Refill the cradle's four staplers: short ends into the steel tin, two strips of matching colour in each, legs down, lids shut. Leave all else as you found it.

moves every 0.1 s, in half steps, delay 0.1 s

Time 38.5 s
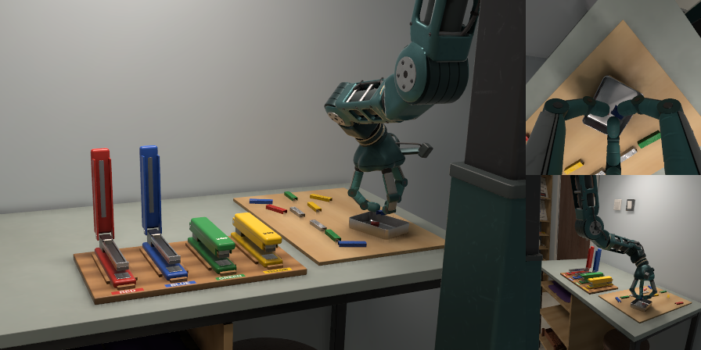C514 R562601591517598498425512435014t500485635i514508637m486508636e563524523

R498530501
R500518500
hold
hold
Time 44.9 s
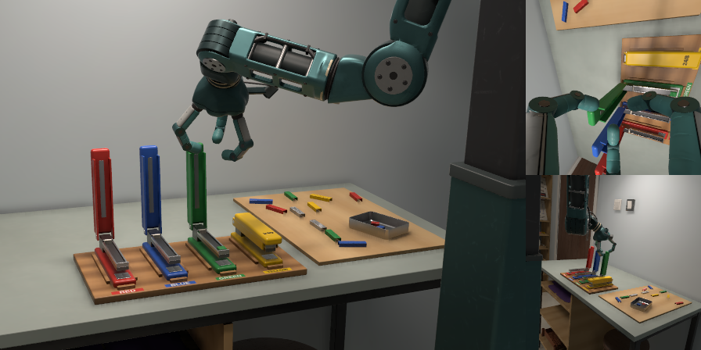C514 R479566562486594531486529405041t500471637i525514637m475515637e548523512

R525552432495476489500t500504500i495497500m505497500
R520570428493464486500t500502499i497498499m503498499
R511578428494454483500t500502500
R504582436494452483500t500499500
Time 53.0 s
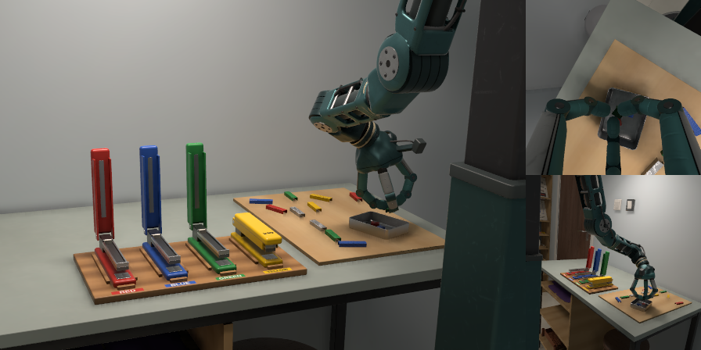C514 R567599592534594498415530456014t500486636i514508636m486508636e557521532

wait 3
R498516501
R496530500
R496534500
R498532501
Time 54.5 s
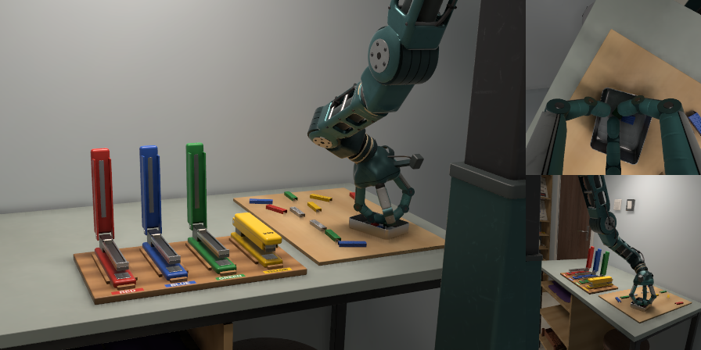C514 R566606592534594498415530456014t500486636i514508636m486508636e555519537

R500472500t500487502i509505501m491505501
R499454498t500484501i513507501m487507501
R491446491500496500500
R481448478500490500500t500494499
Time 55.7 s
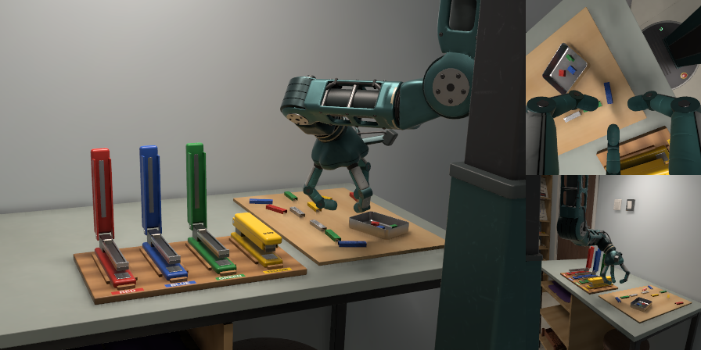C514 R539590561523596513446524419046t500468636i527516637m473515637e570526506

R424500403493442521500
R422506409491446522500
R425520423490458520500
R431534445491474518500
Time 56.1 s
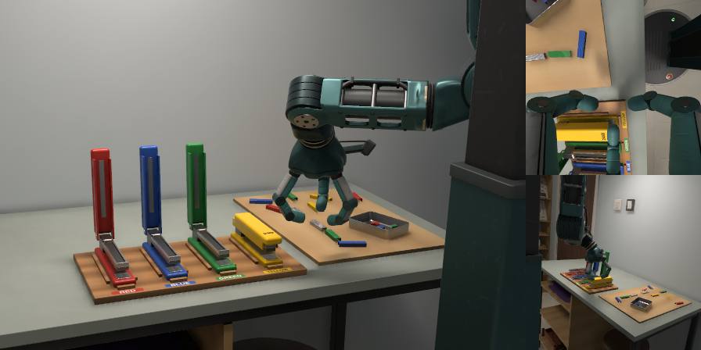C514 R523590541504599514480514403046t500468636i527516637m473515637e581525504

R450546466493488512500
R472546483495494507500
R490528494
R497510499
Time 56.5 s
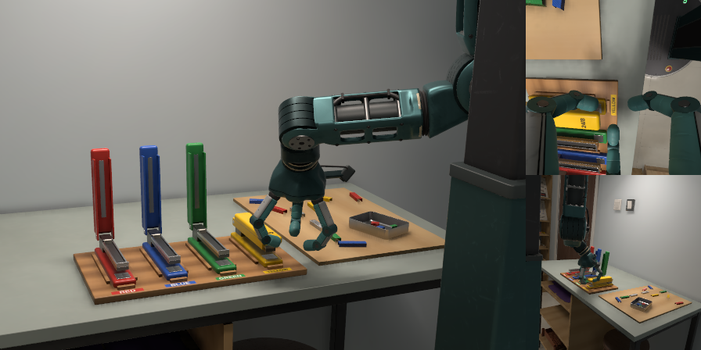C514 R514599535496599510488509401046t500468636i527516637m473515637e578526506

hold
hold
hold
R498520505
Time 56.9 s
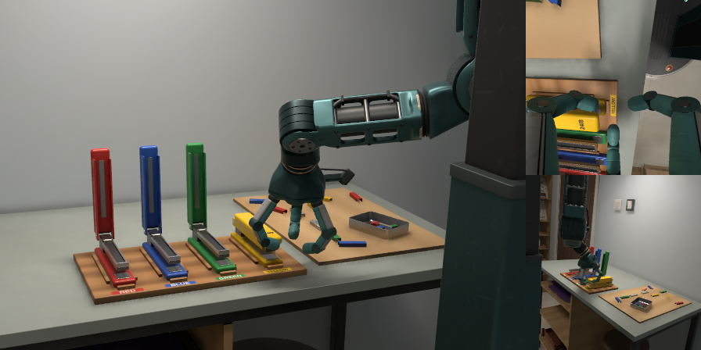C514 R514600535495599510488509401046t500468636i527516637m473515637e577526506

R496538511
R491532522
R487514528
R489490523502500499500
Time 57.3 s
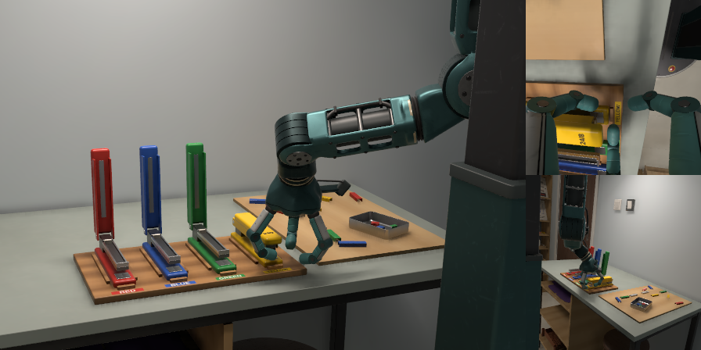C514 R512605538496599509488509401046t500468636i527516637m473515637e574526506

R495470513503500501500
R495446509505500502500
R495428512508500503500
R491418522509500505500
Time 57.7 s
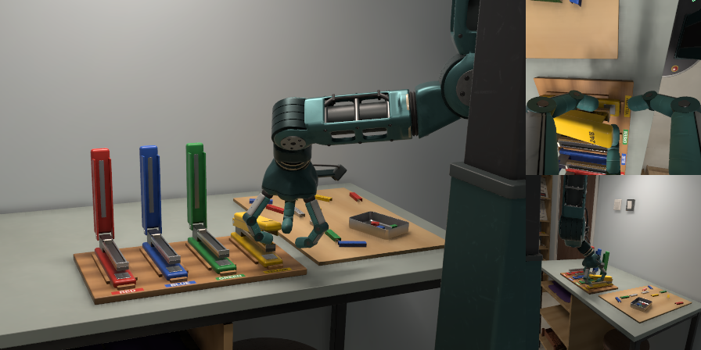C514 R511597541495599512488512401046t500468636i527516637m473516637e574526506

R487414533509500505500
R482416545511500504500
R475424554511500504500
R472434565511502504500
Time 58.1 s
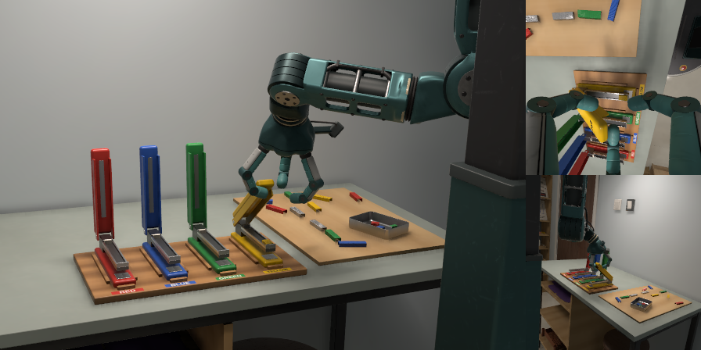C514 R508579549492598519488518402046t500468636i527516637m473516637e575526506

R469444573511502504500
R465456579512500505500
R464468582512500505500
R469480573511500504500
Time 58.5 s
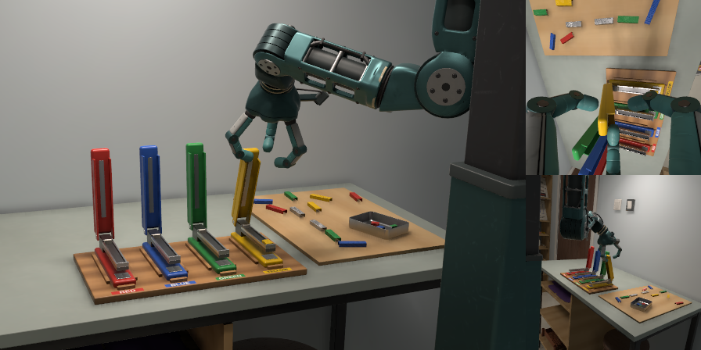C514 R501568566488596526487525404046t500468636i527516637m473516637e567526508

R473490560508500503500
R483496537505500502500
R493498517
R505496488503500501500
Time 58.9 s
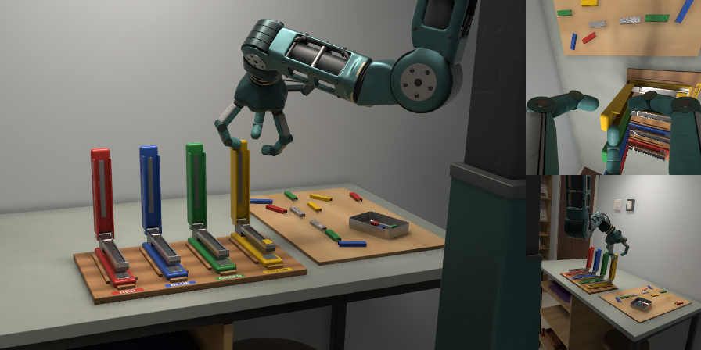C514 R496566577487594531486529405046t500468636i527516637m473516637e559525512

R514494469
R514498473
hold
R500500500
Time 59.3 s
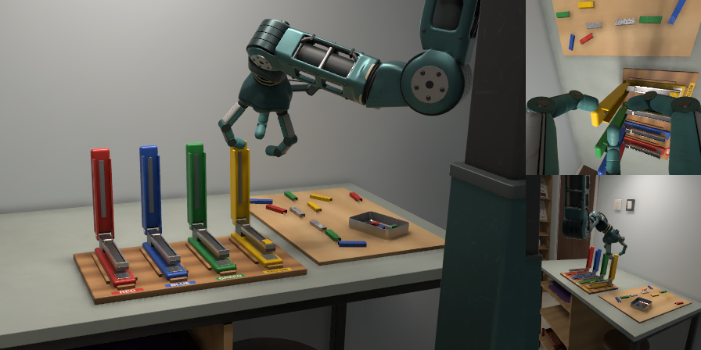C514 R498565572487594532486530406046t500468636i527516637m473516637e562526510

hold
R498500501
hold
R504502489t500504500i495497499m505497499
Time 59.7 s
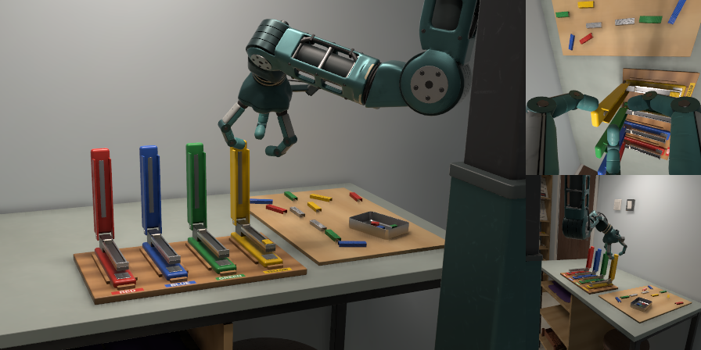C514 R498566573487594531486530406046t500468636i527516637m473516637e562526510

R511504472500498500500t500510500i490494499m510494499
R519518453496490497500t500510500i491495500m509495500
R525540437493480495500t500504500i496498500m504498500
R521560430492470488500t500502500i497499500m503499500
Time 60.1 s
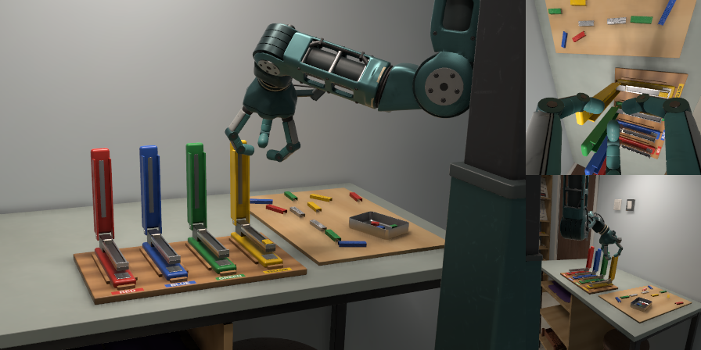C514 R500568565487595529491528404027t500478636i518511637m481511637e566526508

R514572429494460483500t500502500
R507580432496452482500t500503500
R503584438497450484500t500503498i494497497m506497497
R502574454497462488500t500501500i499500500m501500500
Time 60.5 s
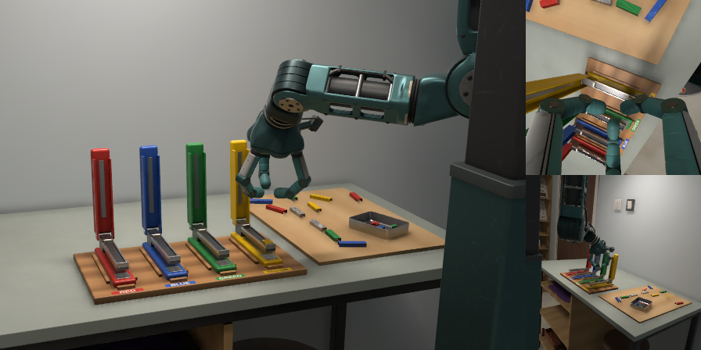C514 R503584550490597522524524406022t500480636i517510636m483510636e576526505

R503560474496478493500
R500538491496490497500
R499516498i502501501
hold
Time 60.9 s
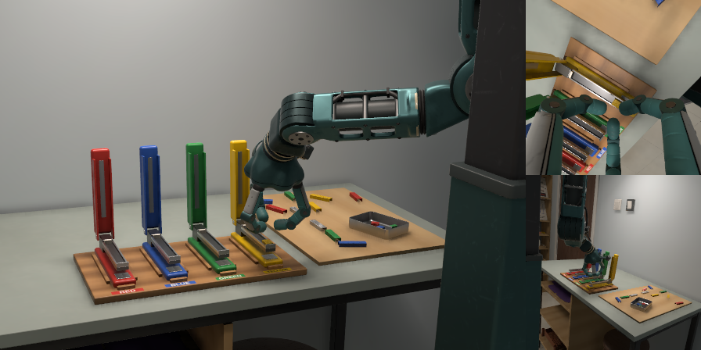C514 R503595545492598519539521410021t500481636i516509636m484509636e577526505

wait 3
R500500500
hold
hold
R499512503
R497524504
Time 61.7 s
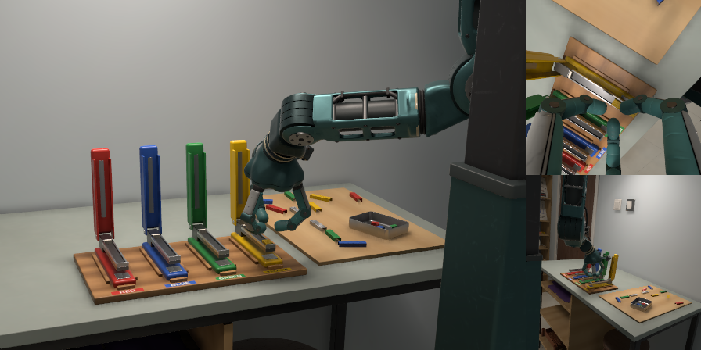C514 R503596545492598519539521410021t500481636i517510637m484509636e577526505

R497528504
R499524503
R498514501
R500504500
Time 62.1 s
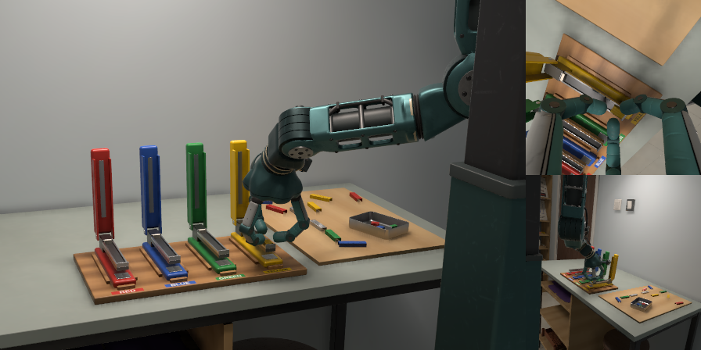C514 R503601546492598519539520410021t500481636i517510637m484509636e575526506

hold
hold
R501500502t500505500i496497500m504498500
R499500503
R499500503t500505500i495497500m504498500
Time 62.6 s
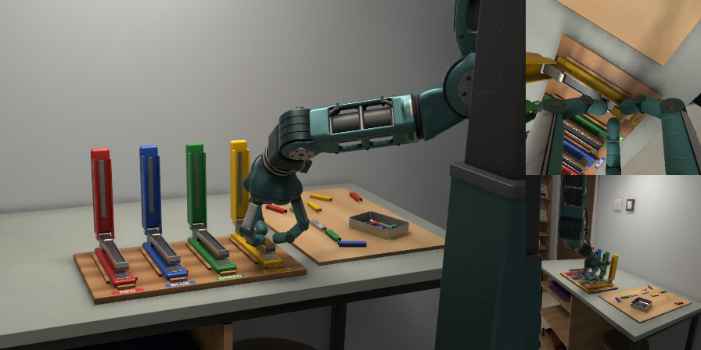C514 R503601546492598519539521410017t500483636i515509637m486508636e575526506

R497500504t500500499i499499499m501499499
Ri499499498
R499500503
R501492502
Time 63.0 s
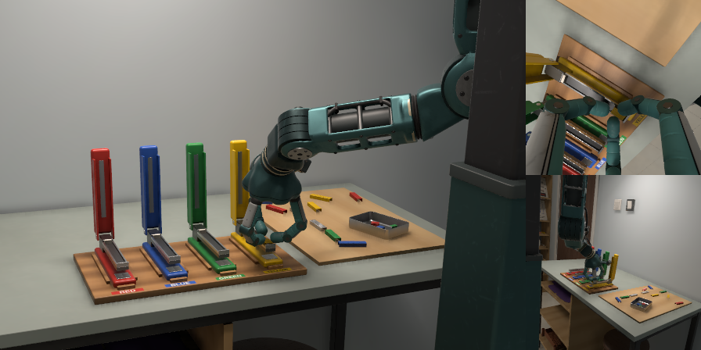C514 R503601547492598519539521410015t500485636i514508637m486508636e575526506

R500484500
R500474500
R500468500
R500478500
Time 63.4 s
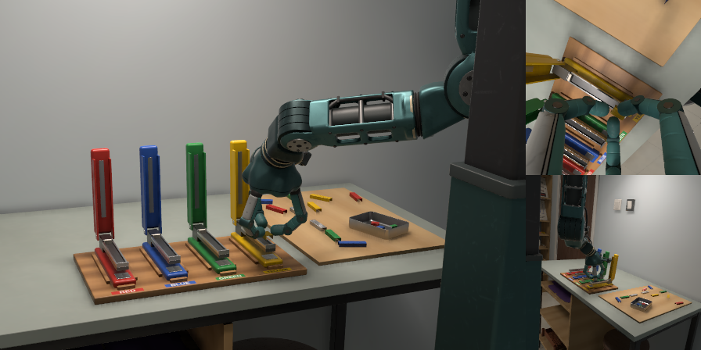C514 R503597547492598519539521410015t500484635i514508636m486508636e576526505

hold
hold
hold
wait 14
R508486507500510500500
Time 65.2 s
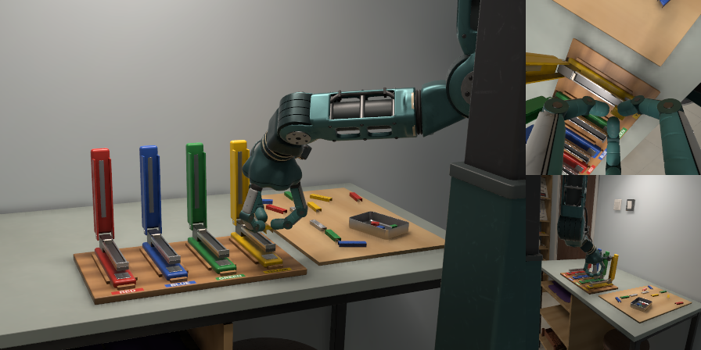C514 R503595547492598519539521410015t500484635i514508636m486508636e576526505

R518474518497522499500
R532478533494538496500
R544488545493550495500
R551496551493560495500
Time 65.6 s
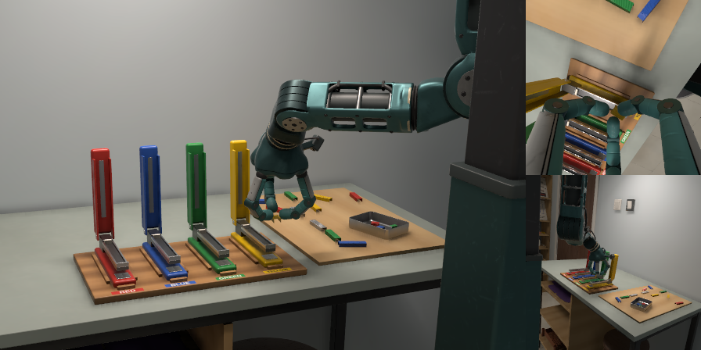C514 R508591552497598517520517403015t500484635i514508636m486508636e575526505

R557500552494564496500
R560502555496566495500
R563502556497566495500
R566504559500566496500
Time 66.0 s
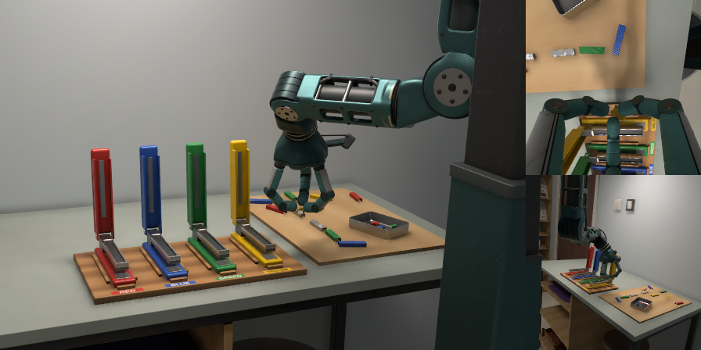C514 R520591563506599511474513404015t500484635i514508636m486508636e570526507

R569504560502568495500
R571502559502568495500
R573502558505566496500
R575504559505566496500
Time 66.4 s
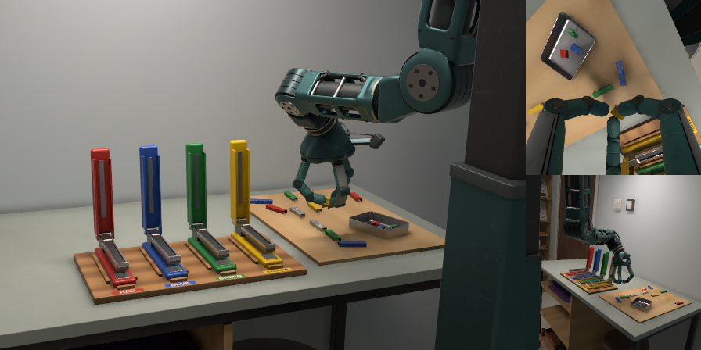C514 R535592575513599507432514428015t500484635i514508636m486508636e563526512

R576504556505566496500
R575504554505566496500
R573504554505566497500
R568508549506562499500
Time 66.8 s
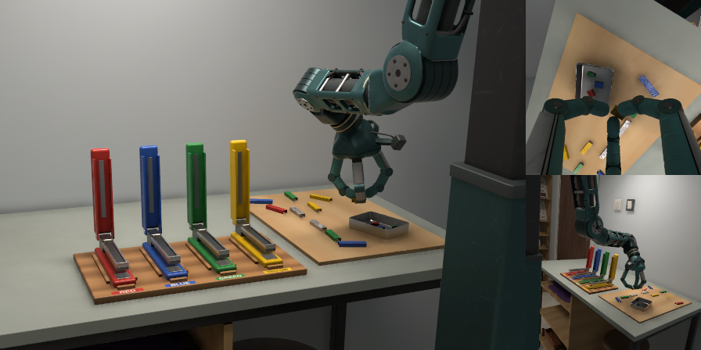C514 R552593586517599502407517469015t500484635i514508636m486508636e559524523

R563514543506556499500
R545524529504542498500
R526532516502526499500
R512522505
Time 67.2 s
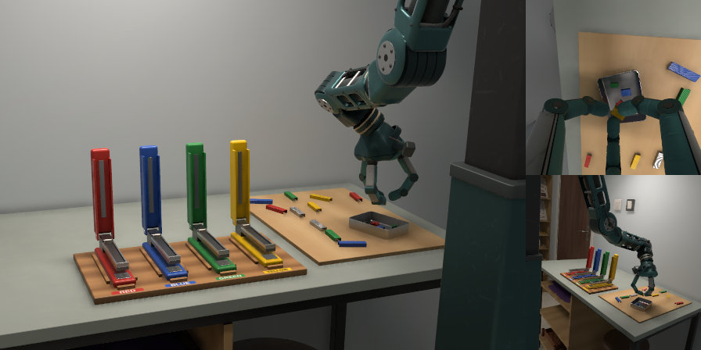C514 R563597594517599499402517505015t500484635i514508636m486508636e558520537

R504508503
R500500500
hold
hold
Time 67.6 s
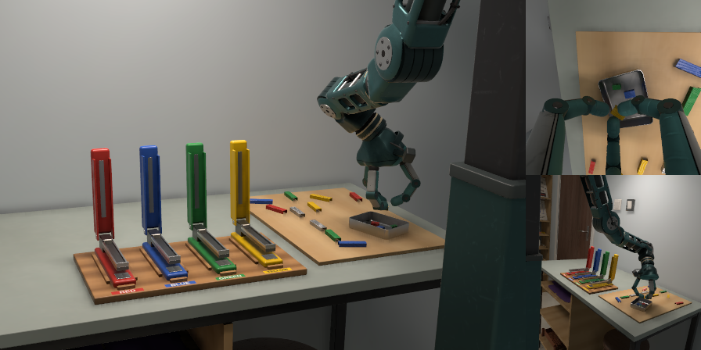C514 R564599595517599499402517507015t500484635i514508636m486508636e557518540

hold
hold
hold
hold
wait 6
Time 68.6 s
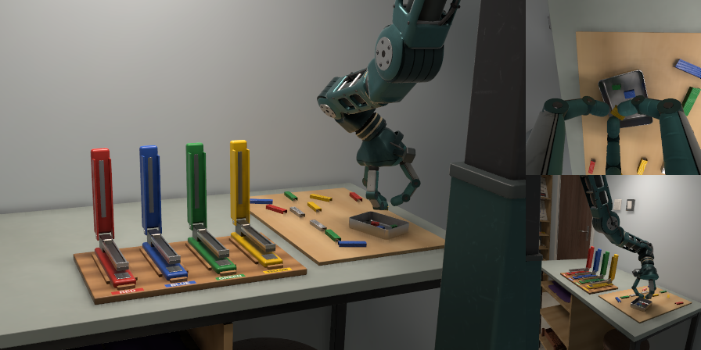C514 R564599595517598499402517507015t500484635i514508636m486508636e557518540

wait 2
R500516500
R497532499
R498534501
R498530501
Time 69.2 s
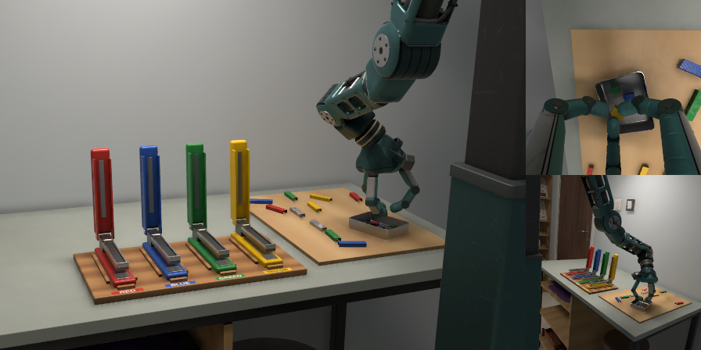C514 R564603594517598499402517507015t500484635i514508636m486508636e557517542

R500518500
hold
hold
hold
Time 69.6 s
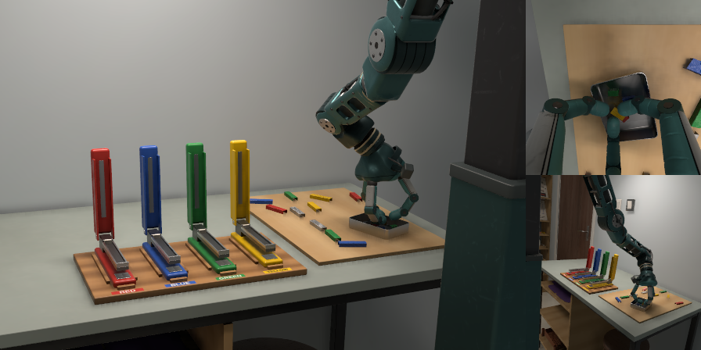C514 R564607594517598499402517507015t500484635i514508636m486508636e555516545

hold
hold
hold
hold
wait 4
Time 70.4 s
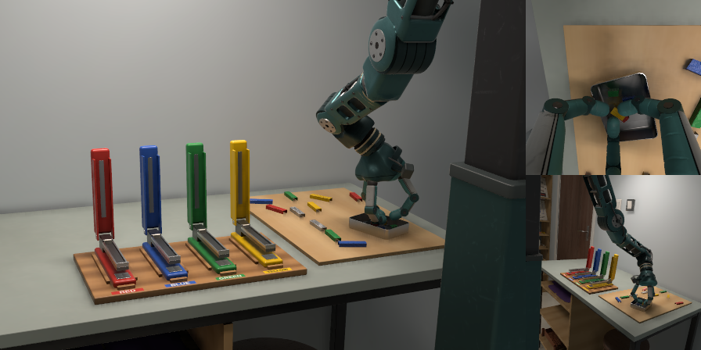C514 R564607594517598499402517507015t500484635i514508636m486508636e555516545

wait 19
R500496500
R500490500t500499501i501500500m500500499
R501470502t500497501i502501500m498501500
R499450498501502502500t500496501i503502500m497502500
R492444493504504509500
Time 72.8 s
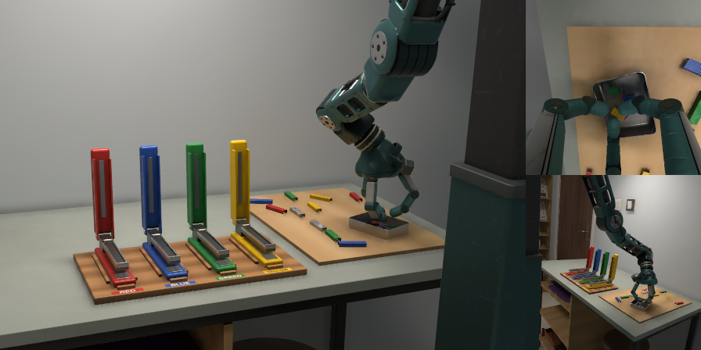C514 R564604595517598499402517507016t500483636i514508636m486508636e556517543

R484452486507510519500t500499500
R472472469507520532500
R458494456509526547500
R448512443512524556500
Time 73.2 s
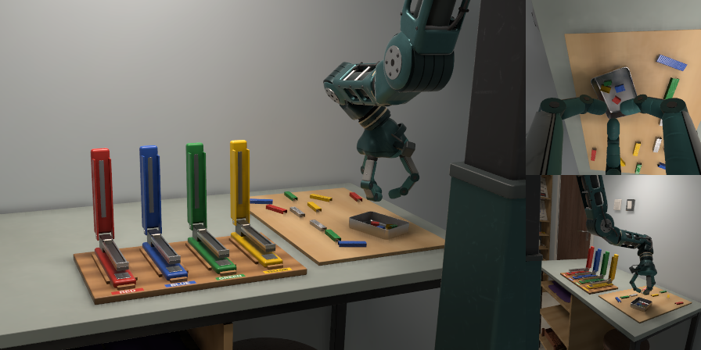C514 R560594591504600502401503516022t500481636i517510636m483510636e561522532

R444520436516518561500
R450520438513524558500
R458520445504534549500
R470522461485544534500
